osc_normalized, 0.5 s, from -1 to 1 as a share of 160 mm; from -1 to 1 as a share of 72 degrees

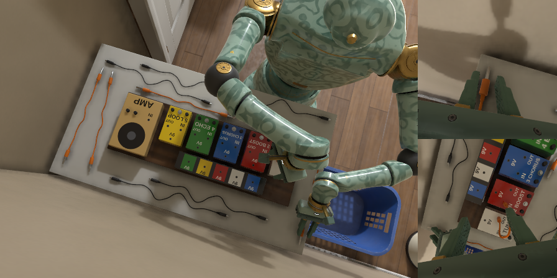R 549 -51 1059, 12 -16 -98, -82 -58 0, 58. L 709 161 834, 82 7 -57, 10 -100 1, 26. Base. Camera 686 -208 1944, -16 -6 -98, -33 94 0

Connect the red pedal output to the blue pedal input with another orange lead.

[0.000, 0.000, 0.000, 0.000, 0.000, 0.000, -0.05, -0.026, 0.024, -0.062, 0.000, 0.000, 0.000, 0.54, 0.000, 0.000, 0.000]
